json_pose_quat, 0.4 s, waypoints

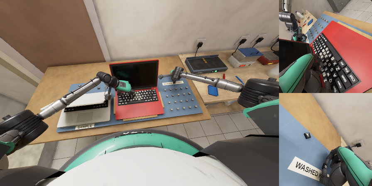R 534 -341 864, -5 -32 -95, 99 -16 1, 5, tips 18 32 107, 19 59 108, 6 44 71, -10 40 63, -21 39 57. L 426 48 892, 12 8 -99, 0 100 8, 27, tips 16 -18 106, 16 -77 107, 7 -43 74, -10 -41 65, -21 -39 59. Base. Head -7 58. Camera 71 -8 1465, 53 -6 -85, -11 -99 0
{"right": {"position": [0.534, -0.341, 0.864], "rotation": [0.110, 0.753, 0.637, -0.124], "gripper": 0.005, "thumb": [0.018, 0.032, 0.107], "index": [0.019, 0.059, 0.108], "middle": [0.006, 0.044, 0.071], "ring": [-0.010, 0.040, 0.063], "little": [-0.021, 0.039, 0.057]}, "left": {"position": [0.426, 0.048, 0.892], "rotation": [0.059, 0.002, 0.997, 0.040], "gripper": 0.027, "thumb": [0.016, -0.018, 0.106], "index": [0.016, -0.077, 0.107], "middle": [0.007, -0.043, 0.074], "ring": [-0.010, -0.041, 0.065], "little": [-0.021, -0.039, 0.059]}, "base": [0.000, 0.000, 0.000], "head": [-0.114, 1.004]}

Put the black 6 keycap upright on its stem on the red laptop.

{"right": {"position": [0.534, -0.340, 0.870], "rotation": [0.110, 0.751, 0.639, -0.124], "gripper": 0.001, "thumb": [0.018, 0.033, 0.106], "index": [0.019, 0.055, 0.106], "middle": [0.006, 0.044, 0.067], "ring": [-0.010, 0.041, 0.060], "little": [-0.021, 0.040, 0.055]}, "left": {"position": [0.426, 0.060, 0.891], "rotation": [0.061, 0.003, 0.996, 0.062], "gripper": 0.028, "thumb": [0.015, -0.017, 0.107], "middle": [0.007, -0.044, 0.073], "ring": [-0.010, -0.041, 0.066]}, "head": [-0.113, 1.003]}
